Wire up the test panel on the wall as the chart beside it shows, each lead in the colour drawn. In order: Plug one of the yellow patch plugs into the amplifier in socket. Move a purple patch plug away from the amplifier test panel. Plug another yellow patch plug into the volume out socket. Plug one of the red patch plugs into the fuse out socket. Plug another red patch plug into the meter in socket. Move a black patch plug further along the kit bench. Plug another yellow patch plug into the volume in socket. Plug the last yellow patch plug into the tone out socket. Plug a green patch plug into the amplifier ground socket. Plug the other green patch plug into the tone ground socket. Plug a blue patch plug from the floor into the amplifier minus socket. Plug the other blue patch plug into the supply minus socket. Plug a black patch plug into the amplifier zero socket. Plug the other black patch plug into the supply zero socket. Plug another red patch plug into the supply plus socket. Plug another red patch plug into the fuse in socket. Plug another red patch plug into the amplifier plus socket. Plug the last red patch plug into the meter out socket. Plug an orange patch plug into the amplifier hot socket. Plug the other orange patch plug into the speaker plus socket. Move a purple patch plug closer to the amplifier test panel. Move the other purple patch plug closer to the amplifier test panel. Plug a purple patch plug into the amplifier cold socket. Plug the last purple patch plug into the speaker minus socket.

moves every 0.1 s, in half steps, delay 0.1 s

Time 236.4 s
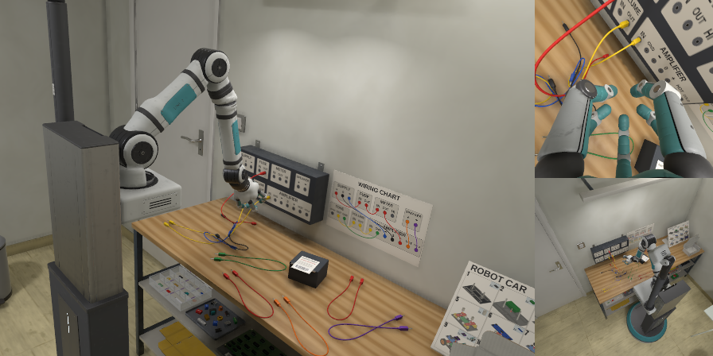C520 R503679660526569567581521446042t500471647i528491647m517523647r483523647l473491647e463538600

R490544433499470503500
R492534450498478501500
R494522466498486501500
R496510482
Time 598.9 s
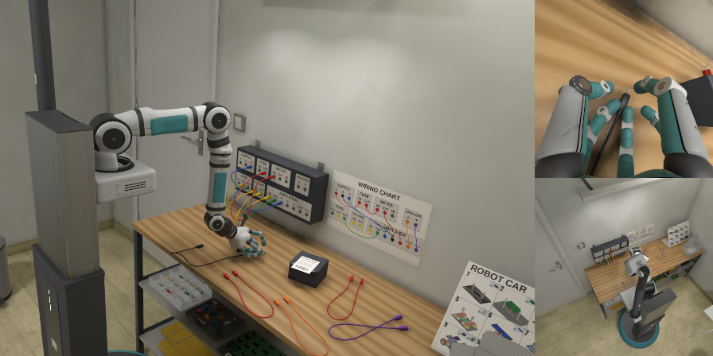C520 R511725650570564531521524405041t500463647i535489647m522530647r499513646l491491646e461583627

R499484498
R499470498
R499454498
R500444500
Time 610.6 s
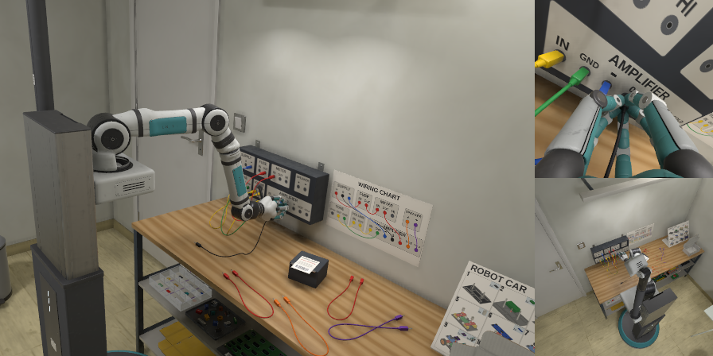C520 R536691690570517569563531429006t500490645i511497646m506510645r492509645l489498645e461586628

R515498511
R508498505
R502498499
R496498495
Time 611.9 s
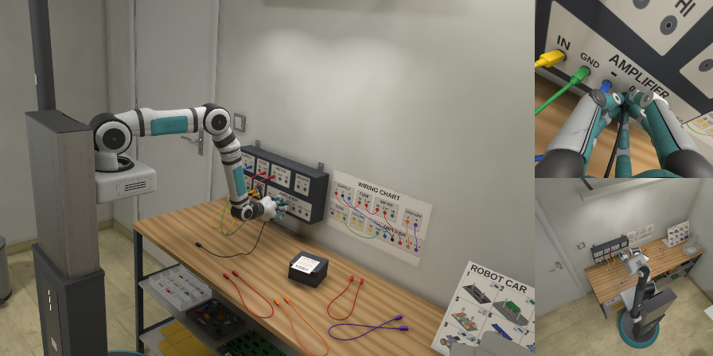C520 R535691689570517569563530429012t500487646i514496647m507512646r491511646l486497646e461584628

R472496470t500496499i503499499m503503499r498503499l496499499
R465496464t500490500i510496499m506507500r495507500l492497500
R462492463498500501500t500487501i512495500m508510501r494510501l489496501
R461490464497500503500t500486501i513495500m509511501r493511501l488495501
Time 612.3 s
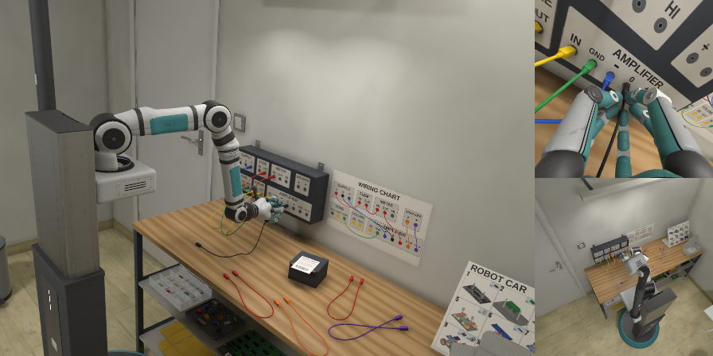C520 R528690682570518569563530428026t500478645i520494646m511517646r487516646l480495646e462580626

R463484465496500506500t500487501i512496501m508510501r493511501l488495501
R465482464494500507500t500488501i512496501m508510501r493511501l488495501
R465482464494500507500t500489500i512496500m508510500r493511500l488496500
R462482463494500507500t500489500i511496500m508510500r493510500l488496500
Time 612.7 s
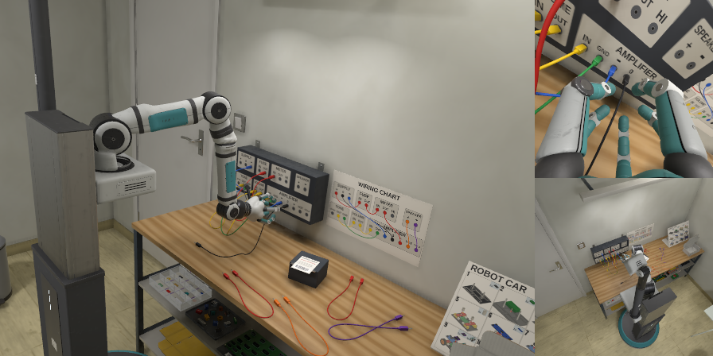C520 R520687674569524568561530427056t500463647i534489647m521529647r479529647l466489647e461571623

R463482465494500507500i509497500r495507500l491497500
R463482465496500506500i505498500l494498500
R465482464495500504500r498502500
R466484466493500505500
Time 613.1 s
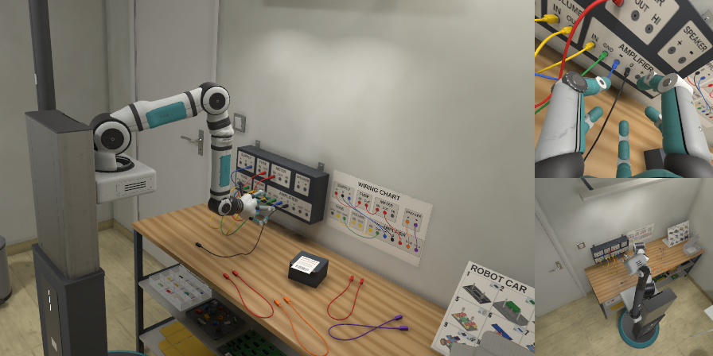C520 R512683666568530567560529425072t500455646i542486646m526536647r474535647l458486647e460563619

R473486474496500506500
R482490481497500503500
R490496491
hold
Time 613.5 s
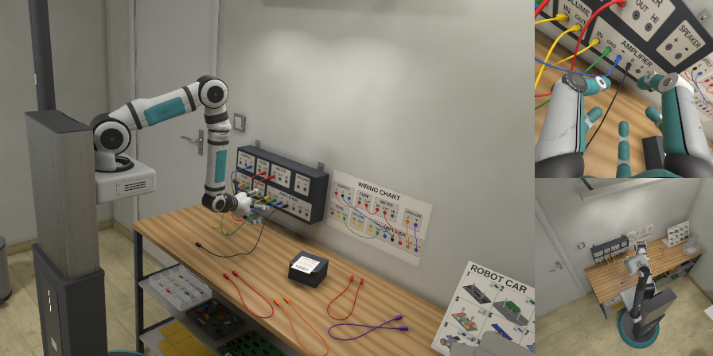C520 R508682662567534566559529425073t500455646i542486646m526536647r474536647l457486647e459559617

R499498498
hold
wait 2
R490498495499490503500t500503500i497501500m498497500r502497500l504501500
R480496493497478503500t500506500i494502500m496494500r505494500l507502500
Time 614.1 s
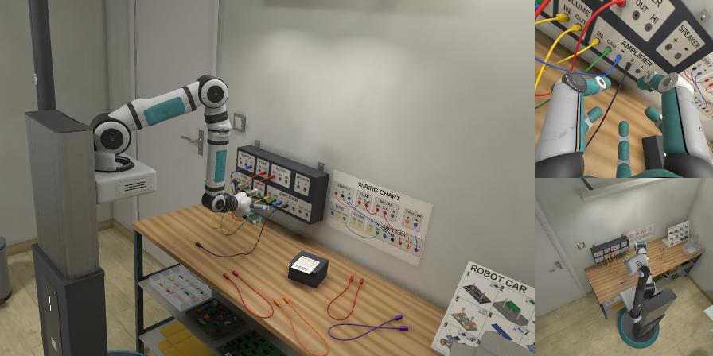C520 R508682662566534566560529425073t500455646i542486646m526536647r474536647l457486647e459558616

R472496487495468504500t500510500i491503500m494492500r506492500l510503500
R461496483494460507500t500511500i489504500m493491500r507491500l511504500
R454498481494452507500t500503499i495502498m496495498r504495498l506502498
R449504479491446505500t500517493i476508489m485479489r516479488l525508488
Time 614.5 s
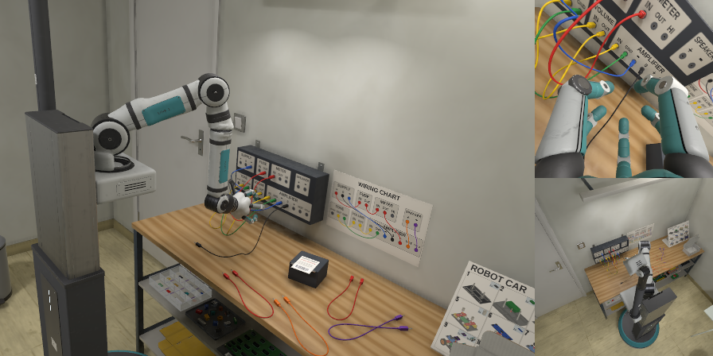C520 R500681659546539580576529442052t500466646i533489647m520527647r480528647l468489647e462555605

R447508477489444504500t500501500i499500500m499499500r501498500l502501500
R444514476488442502500t500501502i501500503m500501503r499501503l499500503
R441520475487438501500t500500501i500500501m499499501r500500501l500500501
R440528476487436501500t500519491i475508486m485479486r515479486l524508486
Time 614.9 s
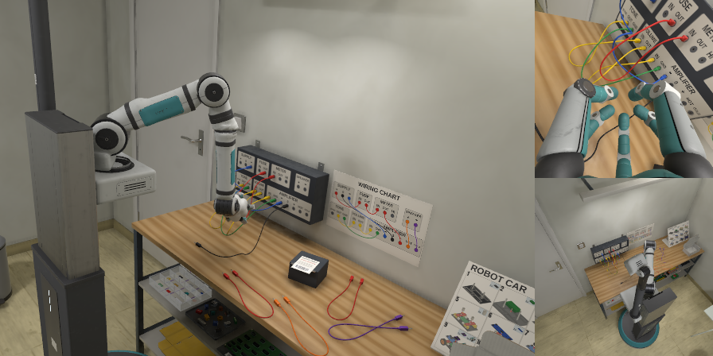C520 R487684655508547588593527476040t500470646i527491645m516522646r484522646l474492646e464555596

R438534477487436499500t500500501i501500501m502502501r499502501l498499501
R437542475484436497500
R439548474485436495500i515495508l484495508
R440552476487438494500
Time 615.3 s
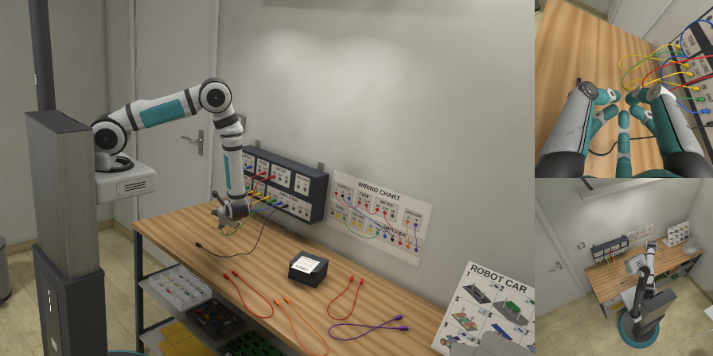C520 R472693649469556577595525520035t500473646i523493645m515520645r486520645l477492645e466560597

R447552479489446493500
R459550483492456495500
R472540489494470496500
R483526494497484497500
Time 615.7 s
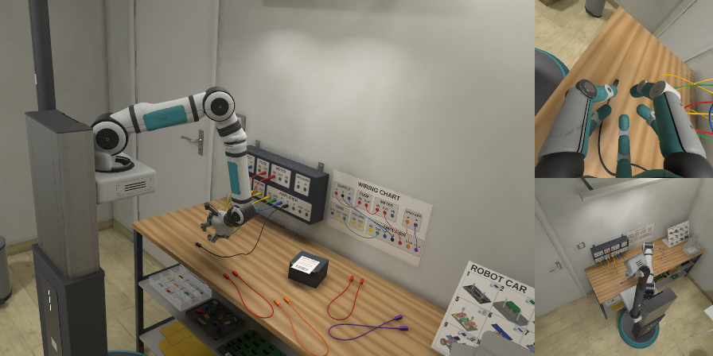C520 R462705644446563556582524552042t500471647i527491647m517524647r483523646l472491647e468568602

R490512497497494499500
hold
hold
R500498500
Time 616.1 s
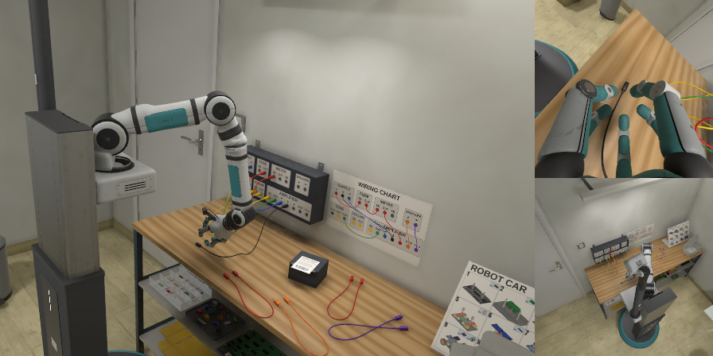C520 R460707643444564553580524555042t500471647i527491647m517524647r483523646l472491647e468569603

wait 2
R491506510
R482516522
R475526535500502500500
R469532544
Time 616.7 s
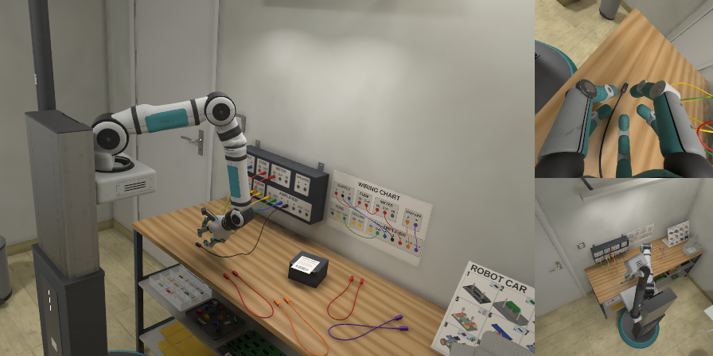C520 R458710647444564553580524555042t500471647i527491647m517524647r483523646l472491647e468572608

R466536545500502500500
R467534542
R473532536502504499500
R480528527
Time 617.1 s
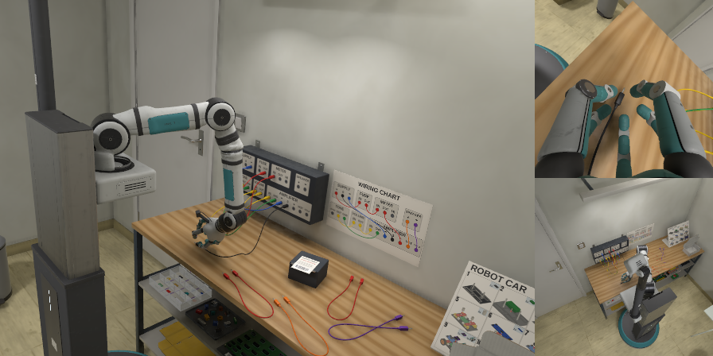C520 R451718657445564553581524554042t500471647i527491647m517524647r483523646l472491647e466579616

R488524513
R493522505
R496516501
R498510501
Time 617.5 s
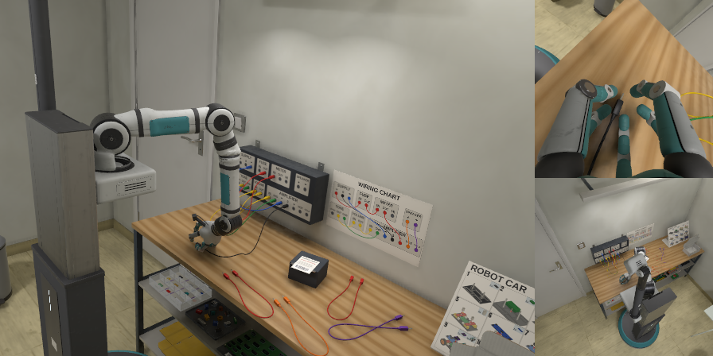C520 R449724660446564555581524553042t500471647i527491647m517524647r484523646l474491646e466584618

Rr498501501
R496506501500500500500r496502501l496501501
Rr495502501l495502501
Rr494503502l494502502
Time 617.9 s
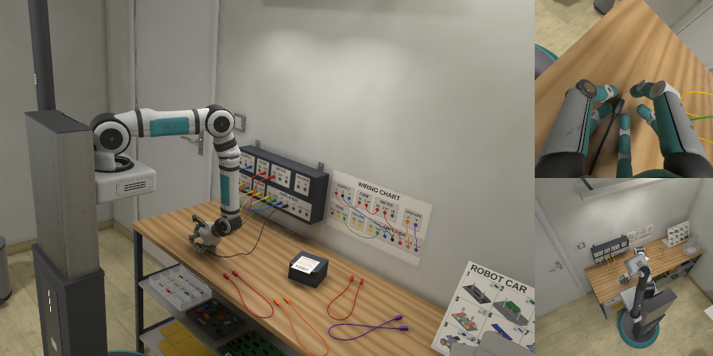C520 R449724660446565554582523553040t500471647i527491647m517524647r487522645l476489646e466584619

Rt500492500i508498500m504506500r504492501l508506501
Rr504490500l509507500
Rt500494500i506498500r504490500l508506500
Rr502495500l502502501
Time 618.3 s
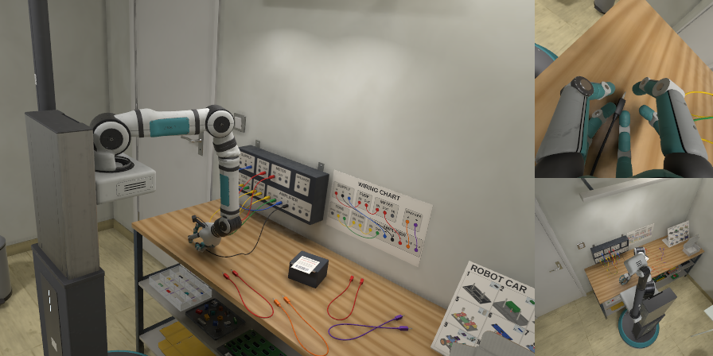C520 R449725660446565554581524553044t500464647i534489647m521529647r490516647l482493647e466584619

Rr500493500l502504501
Rr500493499l503505500
Rr501492499l504506500
hold
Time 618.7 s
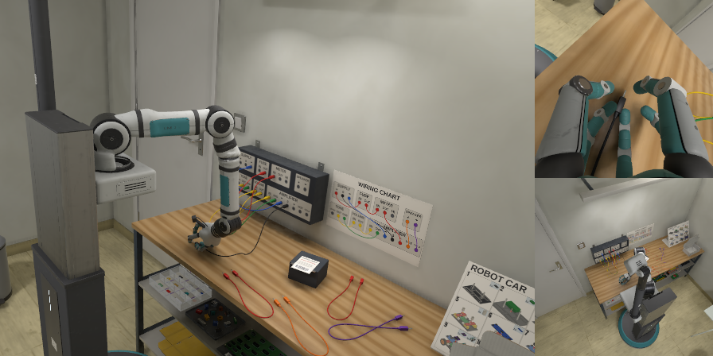C520 R448725660446564554581524553044t500463647i534489647m521529647r491515648l483492649e466584619

hold
hold
Rr503492498l507505497
Rr510482488l518508489
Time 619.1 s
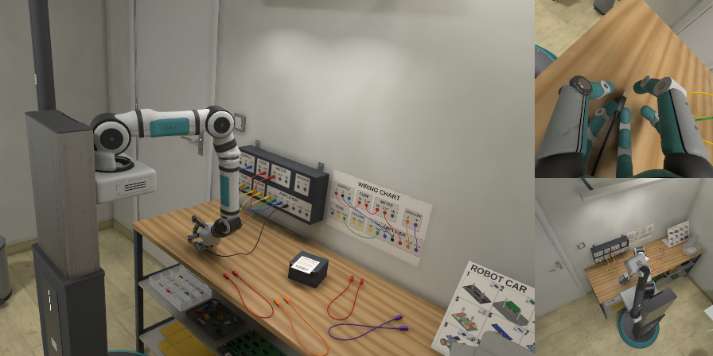C520 R448725660446564554581524553043t500463647i535489647m521529647r493514649l484492650e466585619

hold
Rr504485491l513510492
Rr497489496l506512495
Rr495490497
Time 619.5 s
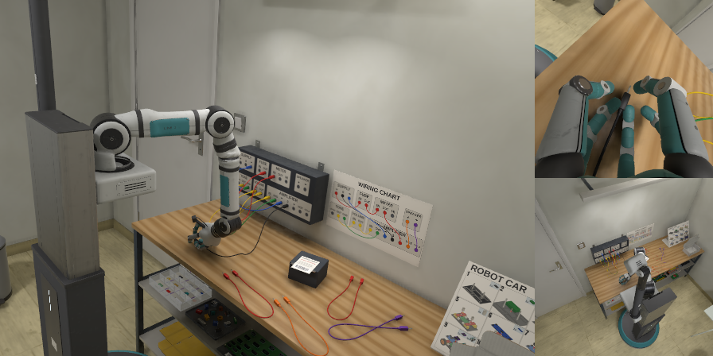C520 R448725660446564554581524553040t500463647i535489647m521529647r502510644l493489646e466585619

hold
hold
hold
R499484498
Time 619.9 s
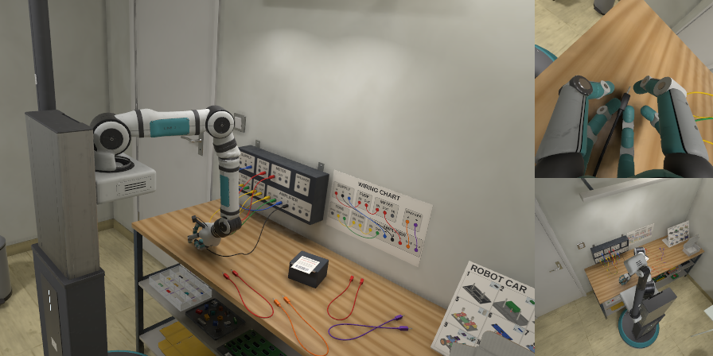C520 R448725660446564554581524553040t500463647i535489647m521529647r501511645l492490646e466585619

R499468498
R500454500
R499444498
R499440498
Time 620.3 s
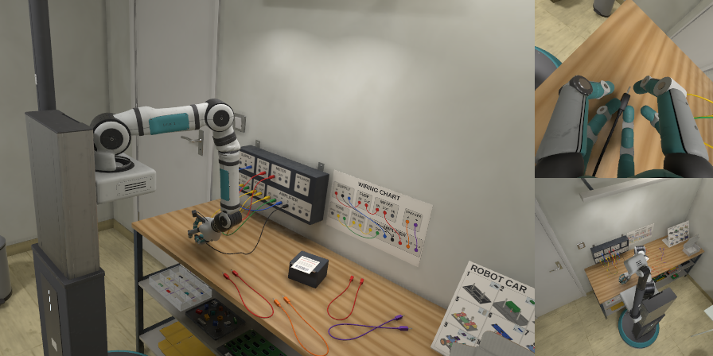C520 R448716660446564554581523553040t500463647i535489647m521529647r501511645l492490646e464575618

R499446498
R497460499
R497472499
R499486498
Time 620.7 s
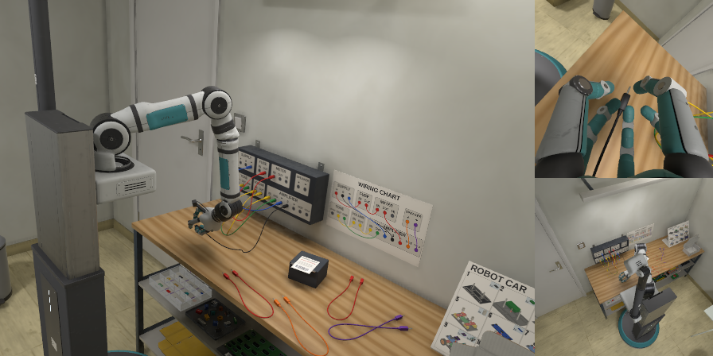C520 R448707660446564554581524553040t500463647i535489647m521529647r501511645l492490646e462567617

hold
hold
hold
R500484504500506500500
R501468513502512499500
